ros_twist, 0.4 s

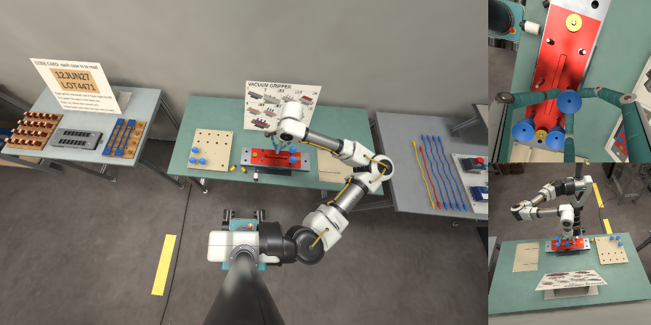R 498 -182 154, 1 -1 -100, 95 -30 1, 30, tips 0 -21 199, 18 10 199, -19 11 199. Base. Camera 102 -7 955, 36 1 -93, 1 -100 0

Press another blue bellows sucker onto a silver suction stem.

twist: {linear: {x: 0.000, y: 0.000, z: -0.027}, angular: {x: 0.00, y: 0.00, z: 0.00}}
gripper: {position: 0.013}
thumb: {thumb_x: 0.000, thumb_y: 0.046, thumb_z: -0.022}
index: {index_x: -0.053, index_y: -0.031, index_z: -0.032}
middle: {middle_x: 0.056, middle_y: -0.032, middle_z: -0.033}
cmd_vel: {linear: {x: 0.000, y: 0.000}, angular: {z: 0.000}}
